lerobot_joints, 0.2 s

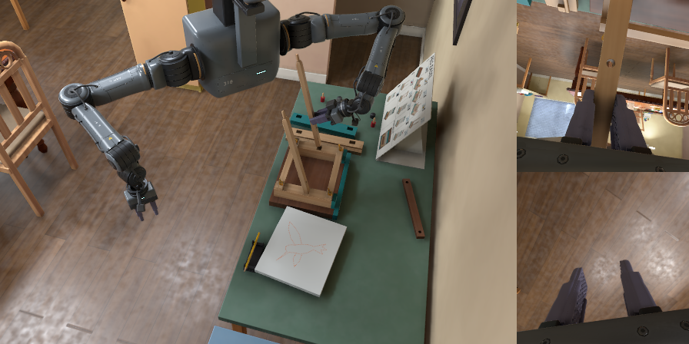R joints 103 94 -110 115 -80 -4 -71, 334 -501 172, 5 3 -100, 2 -100 -3, 42. L joints 107 72 -125 126 -61 48 14, 238 218 237, -56 -61 -57, 74 -68 0, 23. Torso joints 420. Base. Camera 1362 -541 1464, -60 27 -75, 44 90 -2
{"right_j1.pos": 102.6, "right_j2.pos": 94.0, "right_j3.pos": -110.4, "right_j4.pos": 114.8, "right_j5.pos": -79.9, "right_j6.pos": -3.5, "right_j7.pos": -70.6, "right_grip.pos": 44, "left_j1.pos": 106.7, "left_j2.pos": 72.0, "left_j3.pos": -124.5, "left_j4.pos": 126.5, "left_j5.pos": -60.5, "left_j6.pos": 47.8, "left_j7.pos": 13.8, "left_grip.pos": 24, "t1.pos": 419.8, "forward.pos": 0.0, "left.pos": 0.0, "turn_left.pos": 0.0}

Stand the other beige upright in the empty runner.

{"right_j1.pos": 102.6, "right_j2.pos": 94.0, "right_j3.pos": -110.4, "right_j4.pos": 114.7, "right_j5.pos": -79.8, "right_j6.pos": -3.5, "right_j7.pos": -70.7, "right_grip.pos": 44, "left_j1.pos": 106.2, "left_j2.pos": 71.9, "left_j3.pos": -125.4, "left_j4.pos": 126.3, "left_j5.pos": -59.7, "left_j6.pos": 47.0, "left_j7.pos": 13.5, "left_grip.pos": 0, "t1.pos": 420.2, "forward.pos": -0.1, "left.pos": 0.1, "turn_left.pos": 0.0}
